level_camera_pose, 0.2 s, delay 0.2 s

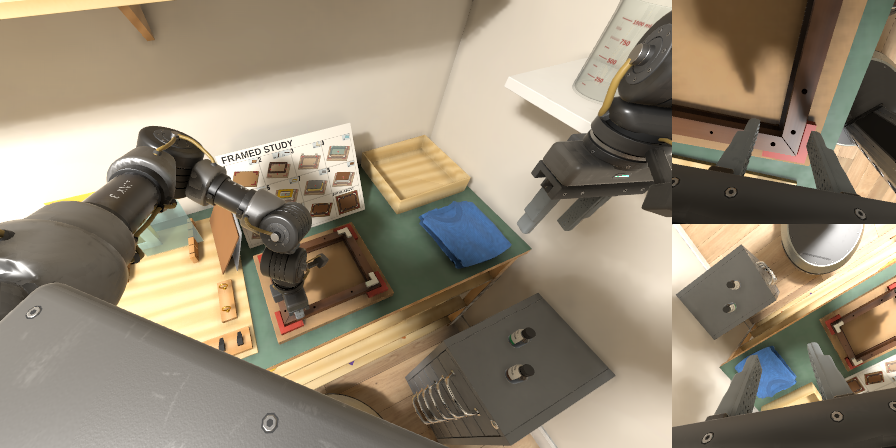R 296 306 243, 0 100 0, -100 0 -8, 50. L -102 687 279, 0 100 0, 39 0 -92, 52. Base. Head 20 52. Camera 767, 0 79 62, 100 0 0
R574576311500600500400500492050 L475672320500600500539500408052 B500500500 E500500

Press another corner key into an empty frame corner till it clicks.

L448672309500600500538500407052
